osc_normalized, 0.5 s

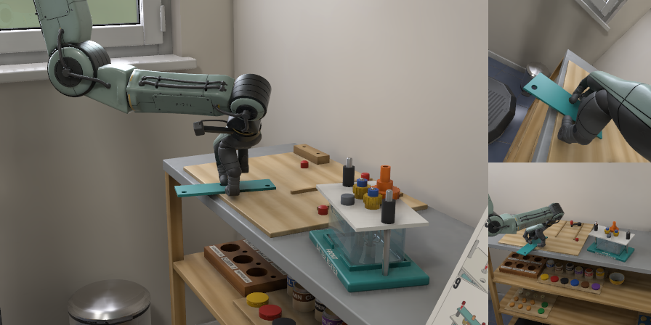R 426 -83 10, 0 4 -100, 12 99 4, 20, tips 22 28 129, 23 83 131, 8 53 80, -14 50 72. Camera 3 -1412 477, 31 91 -28, 94 -33 -1

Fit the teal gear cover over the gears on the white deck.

[-0.001, -0.001, 0.078, 0.000, 0.000, 0.000, 0.63, 0.000, 0.000, 0.000, -0.006, 0.002, -0.007, 0.000, -0.005, 0.027, 0.000, -0.010, 0.026]
